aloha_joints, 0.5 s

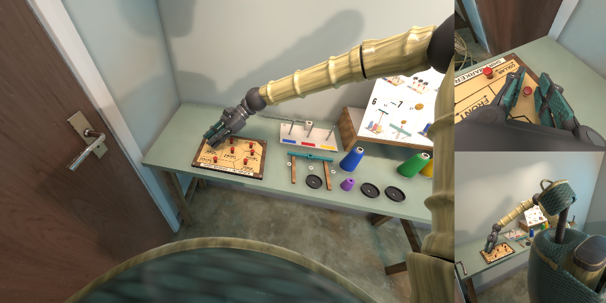R joints 116 18 47 100 5 -45 73, 635 150 852, -42 69 -59, 85 52 -1, 28. Torso joints 513. Camera 129 11 1360, 66 10 -74, 15 -99 0
[2.027, 0.308, 0.813, 1.747, 0.089, -0.785, 1.282, 0.25, 0.513]

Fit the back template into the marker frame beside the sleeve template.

[2.128, 0.326, 0.840, 1.756, 0.108, -0.849, 1.357, 0.71, 0.513]
